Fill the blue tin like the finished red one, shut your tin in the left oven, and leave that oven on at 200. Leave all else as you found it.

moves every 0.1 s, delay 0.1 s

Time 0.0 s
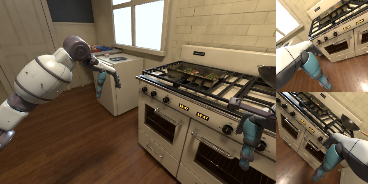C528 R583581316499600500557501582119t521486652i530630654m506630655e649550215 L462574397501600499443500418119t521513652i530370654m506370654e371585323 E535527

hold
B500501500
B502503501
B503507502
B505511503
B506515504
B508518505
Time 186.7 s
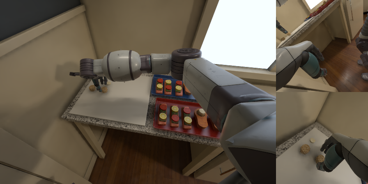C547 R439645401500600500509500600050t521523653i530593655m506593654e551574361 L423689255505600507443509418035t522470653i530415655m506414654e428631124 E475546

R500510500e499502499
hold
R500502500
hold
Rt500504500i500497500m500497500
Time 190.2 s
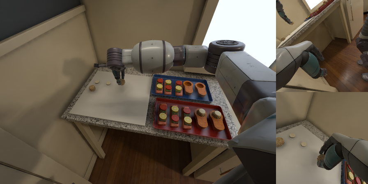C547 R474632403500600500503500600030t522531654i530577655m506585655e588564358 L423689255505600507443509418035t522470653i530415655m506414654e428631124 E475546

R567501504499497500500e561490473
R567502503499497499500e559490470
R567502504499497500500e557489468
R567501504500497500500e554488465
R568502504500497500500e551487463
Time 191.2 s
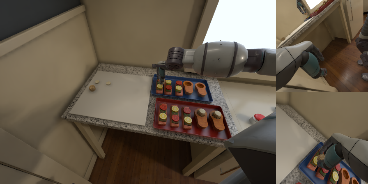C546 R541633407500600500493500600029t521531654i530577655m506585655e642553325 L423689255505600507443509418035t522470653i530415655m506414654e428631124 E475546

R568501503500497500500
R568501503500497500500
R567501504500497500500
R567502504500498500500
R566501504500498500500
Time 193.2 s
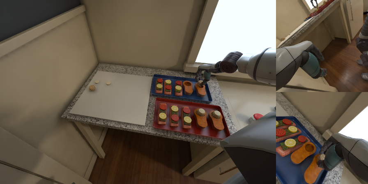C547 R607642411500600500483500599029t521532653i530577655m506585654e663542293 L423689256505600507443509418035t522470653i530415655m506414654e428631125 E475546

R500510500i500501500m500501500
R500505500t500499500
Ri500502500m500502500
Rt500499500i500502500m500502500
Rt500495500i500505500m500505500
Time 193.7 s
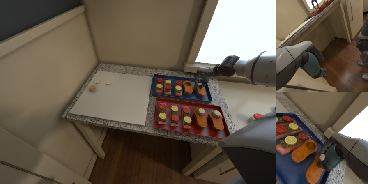C547 R607646411500600500483500599032t521530653i530578655m506587654e662542294 L422689256505600507443509418035t522470653i530415655m506414654e428631125 E475546

Rt500494500i500508500m500505500
Rt500499500i500506500m500499500
Rt500498500i500506499m500501500
Rt500497500i500506499m500503500
Rt500498500i499505500m500503500
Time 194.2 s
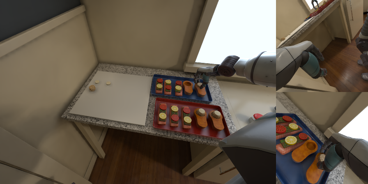C546 R607646411500600500483500599042t521526653i530587655m506590654e662542294 L422689256505600507443509418035t522470653i530415655m506414654e428631125 E475546

Rm500501500
R500494500m500499500
R499484500
R497472500
R493464500
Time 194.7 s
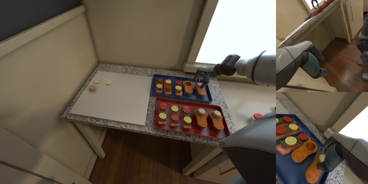C547 R607644411500600500483500599047t521524653i529592655m506592654e663542293 L422689256505600507443509418035t522470653i530415655m506414654e428631125 E475546

R479469499500499500500
R460481499500498500500t500499500i500501500m500501500
R444494500500497500500
R437499500500497500500
R434501500500497500500
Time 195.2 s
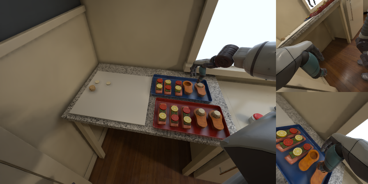C546 R593632411500600500481500598048t521524653i529592655m506593654e662542295 L422689256505600507443509418035t522470653i530415655m506414654e428631125 E475546

R433501499
R432501499500498500500
R432501499500497501500
R432502498500497500500e474513538
R433502499500497500500e470512540
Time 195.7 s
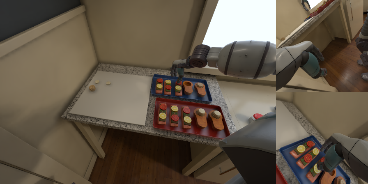C546 R563632410500600500477500597049t521523653i529593655m506593654e653548312 L422689256505600507443509418035t522470653i530415655m506414654e428631125 E475546

R432501499500497500500e468512540
R432501499500497500500e465513539
R432501498500497500500e461513539
R432501499500497501500e459512538
R433503498500497500500e456513537
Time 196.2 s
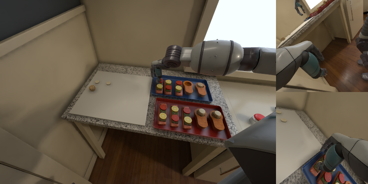C546 R527633408500600500472500596049t521523653i529593655m506593654e636554331 L423689256505600507443509418035t522470653i530415655m506414654e428631125 E475546

R433501499500497500500e453513535
R432499499e451511532
R432501498500498501500e448511530
R432503498501497500500e447511528
R433502498501497500500e445510526
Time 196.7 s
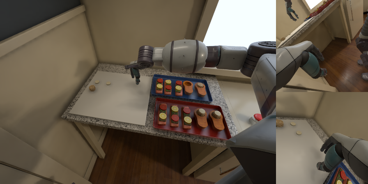C546 R493634407500600499468501595049t521523653i529593655m506593654e612560348 L423689256505600507443509418035t522470653i530415655m506414654e428631125 E475546

R433501498501497500500e443509524
R433500499500497500500e442508520
R433502499500497500500e441508517
R433501499e440507514
R433502498501498501500e439506511
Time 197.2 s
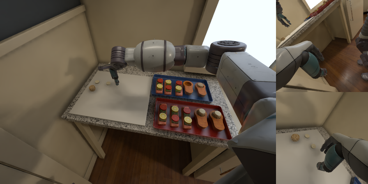C547 R459634406501600499463501593049t521523653i529593655m506593654e583565359 L423689256505600507443508418035t522470653i530415655m506414654e428631125 E475546

R432502498501497501500e439505508
R436500498501497501500e441504504
R441501498501497500500e445504501
R451501499e454503499
R462501499501498501500e464502499
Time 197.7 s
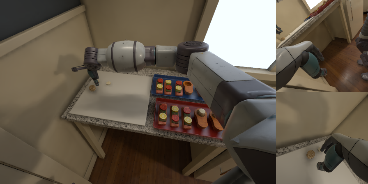C546 R427635405500600499459501591049t521523653i529593655m506593654e553567363 L423689256505600507443508418035t522470653i530415655m506414654e428631125 E475546

R477501500
hold
hold
R502500500500500500500
hold
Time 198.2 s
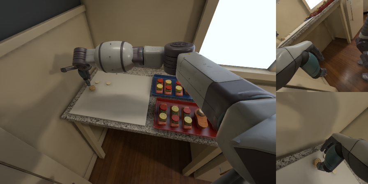C546 R416635405500600500457500590049t521523653i529593655m506593654e542567362 L423689256505600507443509418035t522470653i530415655m506414654e428631124 E475546

hold
R500510499
R502519499
R503525498
R502520499
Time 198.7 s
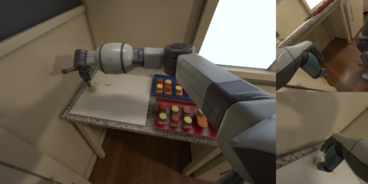C546 R417639404500600500457500590049t521523653i529593655m506593654e542569362 L423689256505600507443509418035t522470653i530415655m506414654e428631125 E475546

R501516499
R500513500
R500512500e499503499
R500511499
R500507499
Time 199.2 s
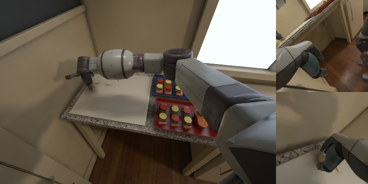C546 R417647404500600500457500590049t521523653i529593655m506593654e542574361 L423689256505600507443509418035t522470653i530415655m506414654e428631125 E475546

hold
R500501500
Rt501501500i500498500m500499500
Rt501505500i500495500m500495500
hold
Ri500495500m500495500
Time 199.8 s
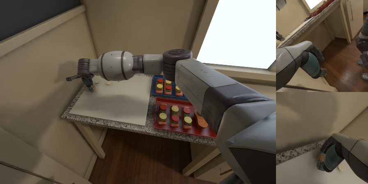C546 R417649404500600500457500590046t521525653i529591655m506591654e542574360 L423689255505600507443509418035t522470653i530415655m506414654e428631124 E475546

Rt500503500i500495500m500495500
Ri500495500m500495500
Rt500503500i500495500m500499500
Rt499498500i500495500m500501500
Ri500495500
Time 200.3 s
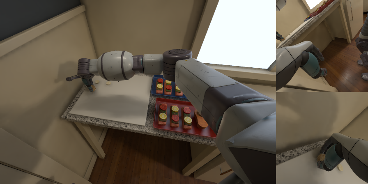C546 R417649404500600500457500590035t522528653i529583655m506585655e542574361 L423689255505600507443509418035t522470653i530415655m506414654e428631124 E475546

Ri500497500
Rt500505499i500498499m500498499
hold
hold
Rt500503500
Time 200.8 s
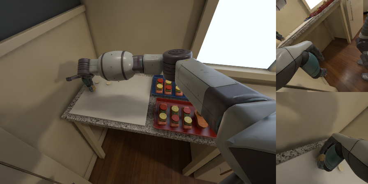C546 R417649404500600500457500590033t521528653i529579654m506585654e542574360 L423689255505600507443509418035t522470653i530415655m506414654e428631124 E475546

hold
hold
R500493500
R500485500
R500473500
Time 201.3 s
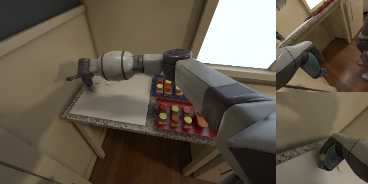C546 R417648404500600500457500590033t521529653i529579654m506585654e542574360 L423689255505600507443509418035t522470653i530415655m506414654e428631124 E475546

R502468500e505483504
R514465501e517480505
R529468502e531482505
R547481502e546489503
R558493503i500498500m500498500e556494500
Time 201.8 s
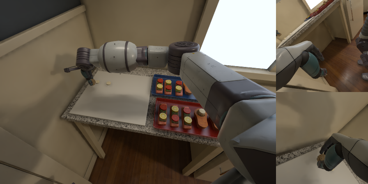C546 R422634404500600501457499590032t521529653i529579654m506585654e549566363 L423689256505600507443509418035t522470653i530415655m506414654e429631125 E475546

R565500504e562496496
R567502504e564497493
R568501504t500503500e564495489
R569502503e563494486
R569501503i500498500m500498500e562493482
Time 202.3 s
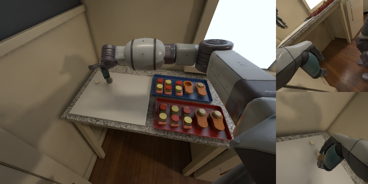C547 R453632406500600501457499590032t521529653i529579654m506584654e579564360 L423689255505600507443509418035t522470653i530415655m506414654e428631124 E475546

R569502503e560493479
R568502503e558492477
R568501504t500504499i500497499m500498499e556490474
R568503503e554491471
R568500504e552489469
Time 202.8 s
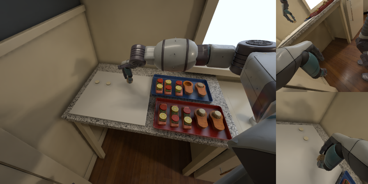C546 R487633408500600500457500590031t521530653i529578655m506584655e609560350 L423689255505600507443509418035t522470653i530415655m506414654e428631124 E475546

R568502503e549489467
R568503503e547489466
R568499503e544487464
R568502502
R568500503
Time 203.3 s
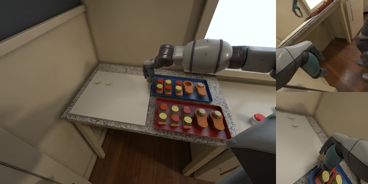C546 R518633409500600501457499590030t521530653i530577654m506583654e634555333 L423689256505600507443509418035t522470653i530415655m506414654e428631124 E475546

R568501504
R569502504
R568501503
R568501503
R567502503
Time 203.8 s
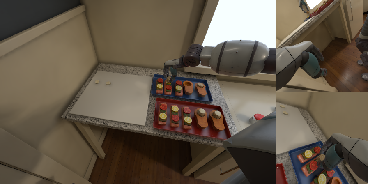C546 R555634411500600500457500590030t521530653i530577654m506583654e651549314 L423689255505600507443509418035t522470653i530415655m506414654e428631124 E475546

R564502503
R559501502
R548501502
R535500502
R519500501
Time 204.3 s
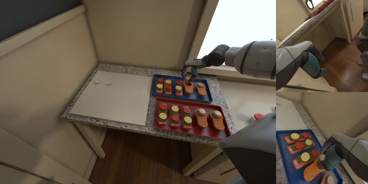C546 R585635413499600500457499590030t521530653i530577654m506583654e659544300 L423689255505600507443509418035t522470653i530415655m506414654e428631124 E475546

hold
R500500500500500499500
hold
hold
R496510502
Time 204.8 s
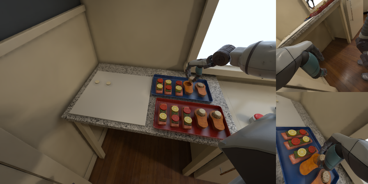C546 R590635413500600500457500590030t521530653i530577654m506583654e660543298 L423689255505600507443509418035t522470653i530415655m506414654e428631124 E475546

R492520504
R491524504
R494519503i500499500
R498515500t500501500m500499500
R500513499t500499500i500501500m500501500
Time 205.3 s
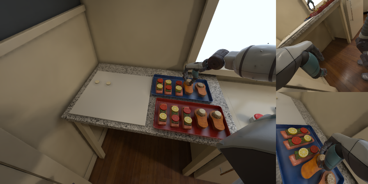C547 R587642414500600500457500590030t521530653i530577654m506583654e658545302 L423689255505600507443509418035t522470653i530415655m506414654e428631124 E475546

R500508499
Rt500499500i500501500m500501500
R500500501t500499500i500502500m500501500
Rt500497500i500504500m500503500
Rt500495500i500507500m500505500
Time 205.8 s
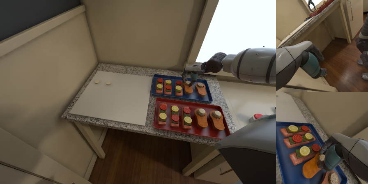C546 R587646414500600500457500591033t521528653i530579654m506585654e658546304 L423689255505600507443509418035t522470653i530415655m506414654e428631124 E475546

Ri500509500
Rt500498500i500507500
Rt500501500
Ri500502500
hold
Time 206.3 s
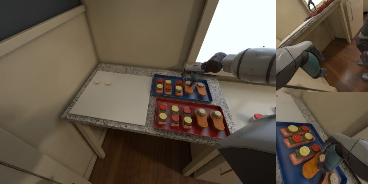C546 R587646415500600500457500591044t521525653i530590654m506590654e658546304 L423689255505600507443509418035t522470653i530415655m506414654e428631124 E475546

hold
Rt500499500i500502500m500502500
hold
R500494500
R500485500
R495476500
R486472500
R470476501t500503500i500497500m500497500
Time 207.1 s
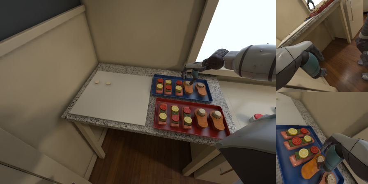C546 R586640415500600500457500591047t521525653i530592654m506592654e658545302 L423689255505600507443509418035t522470653i530415655m506414654e428631124 E475546

R454487503i500499500m500499500
R440498504t501504500i500498500m500499500
R433502505t500502500i500498500m500498500e477511536
R431503504t500501500m500499500e473511538
R429501504t500502500i500498500m500499500e470509540
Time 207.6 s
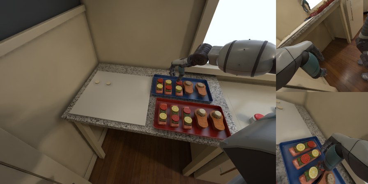C547 R562635415500600500457500591040t521528653i530589654m506589654e653548312 L423689255505600507443508418035t522470653i530415655m506414654e428631124 E475546

R428501502t500499500i501500500
R431504502t500502500i500498500m500499500
R431501503t500499500i500500501
R431502504i499500500
R431503503i500501500e456512536
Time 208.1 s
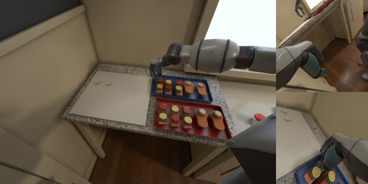C546 R526636417500600500457500590038t521529653i530587655m506588654e636554331 L423689255505600507443509418035t522470653i530415655m506414654e428631124 E475546

R431502503e453510535
R431502503e451510532
R431503503e448512530
R431502504e446511528
R432502504e445510526
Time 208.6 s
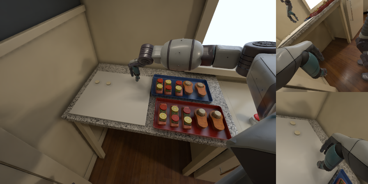C546 R492637418501600500457501590039t521528653i530588655m506588654e611561349 L423689256505600507443509418035t522470653i530415655m506414654e428631125 E475546

R432502503e443509523
R432502503501500501500e441509519
R433501503e441508516
R436502502e442507513
R446503502
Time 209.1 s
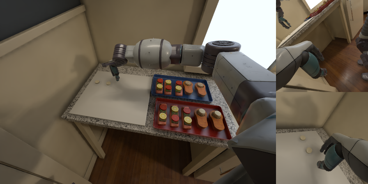C546 R458638420500600500457500590039t521528653i530588655m506588654e582565360 L423689256505600507443508418035t522470653i530415655m506414654e428631125 E475546

R458501502
R475500502
R489501500
hold
hold
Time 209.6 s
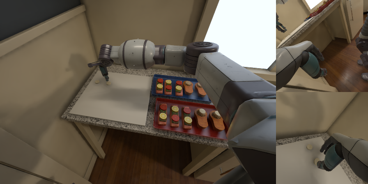C546 R443639420500600500458500591039t521528653i530588655m506588654e564567362 L423689255505600507443509418035t522470653i530415655m506414654e428631124 E475546

hold
hold
hold
R500513499
R501525499
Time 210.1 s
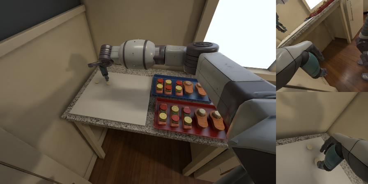C546 R443639420500600500457500590039t521528653i530588655m506588654e565567362 L423689255505600507443509418035t522470653i530415655m506414654e428631124 E475546

R501531498e497512498
R501522500
R500516500
R501516499
R500510499
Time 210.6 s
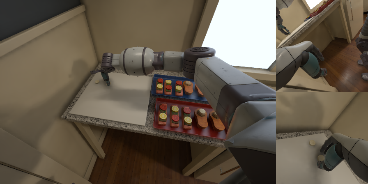C547 R443650420500600500457500590039t521528653i530588655m506588654e564572361 L423689255505600507443509418035t522470653i530415655m506414654e428631124 E475546

hold
hold
Rt500501500i500498500m500499500
Rt500504500i500494500m500495500
hold
Rt500504500i500494500m500495500
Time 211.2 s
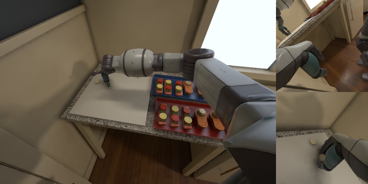C546 R443652420500600500457500590036t521529653i530586655m506586654e563573361 L423689255505600507443509418035t522470653i530415655m506414654e428631124 E475546

Rt500504500i500494500m500495500
Ri500494500m500495500
Rt500499500i500494500m500501500
Ri500494500m500501500
Rt500502500i500498500m500499500
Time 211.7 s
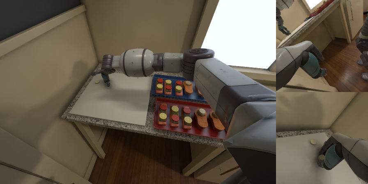C546 R443652420500600500457500590025t522533653i530577655m506580655e563573361 L423689255505600507443509418035t522470653i530415655m506414654e428631124 E475546

Rt500506499i500499499m500497499
hold
Ri500498499m500497499
hold
hold
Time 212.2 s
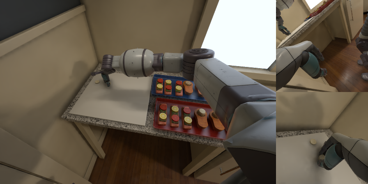C546 R443652420500600500457500590024t522534653i530575655m506580654e563573361 L423689255505600507443509418035t522470653i530415655m506414654e428631124 E475546

R500494501m500498500
R500486501
R500475500
R502469499e505483503
R511464499e514479503
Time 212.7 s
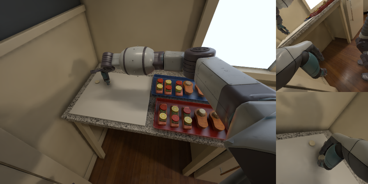C547 R443647420500600500457500590023t522534653i530575655m506580655e564571361 L423689255505600507443509418035t522470653i530415655m506414654e428631124 E475546

R523464499
R540476498
R552488497499500500500
R562497496e556492487
R565499496e558491484
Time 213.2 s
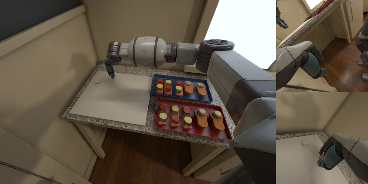C546 R457634419500600501457499590023t522534653i530575655m506580655e579564360 L423689255505600507443509418035t522470653i530415655m506414654e428631124 E475546

R566498496e559491481
R566500495e557493478
R566499496e555491475
R566498497e553489472
R567500496e551490470
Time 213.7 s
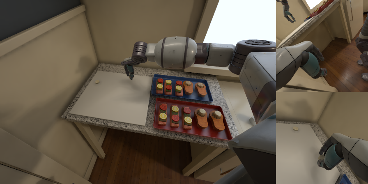C547 R490633417500600501457499591023t522534653i530575655m506580655e608560350 L423689255505600507443509418035t522470653i530415655m506414654e428631124 E475546

R567501495e549490468
R566499496e547489466
R566498496e544488465
R566499495e541488464
R566499496
